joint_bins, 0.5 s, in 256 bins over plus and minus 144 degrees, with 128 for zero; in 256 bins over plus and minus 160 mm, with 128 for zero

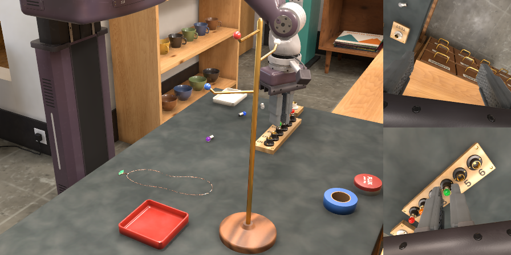R joints -6 78 5 46 0 51 -142, 610 -134 52, 0 0 -100, -53 -85 0, 15. L joints -5 37 20 77 1 46 20, 528 150 202, 0 -1 -100, -28 96 -1, 94. Torso joints 779. Camera 945 -1073 526, -46 76 -45, 86 51 -1

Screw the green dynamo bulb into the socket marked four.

128 128 128 128 128 127 110 40 128 128 128 128 128 128 128 255 128
